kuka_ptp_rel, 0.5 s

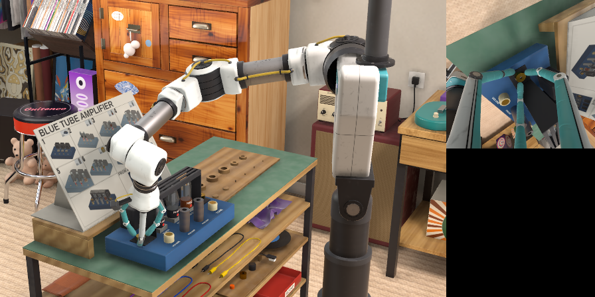R joints 80 6 -100 73 -115 94 -32, 547 11 76, 19 -38 -91, 19 -89 41, 29, tips 0 -22 199, 16 9 200, -20 11 199. Torso joints 489. Base. Camera 117 1662 992, 12 -92 -37, -99 -13 1

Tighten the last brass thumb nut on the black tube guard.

PTP_REL {A1 -2.90, A2 -2.38, A3 4.66, A4 -7.65, A5 -0.42, A6 5.01, A7 36.45}
GRIP(2.5)
SET_thumb({thumb_x 0.0, thumb_y 18.1, thumb_z -5.5})
SET_index({index_x -19.8, index_y -11.0, index_z -8.2})
SET_middle({middle_x 22.3, middle_y -13.4, middle_z -7.4})
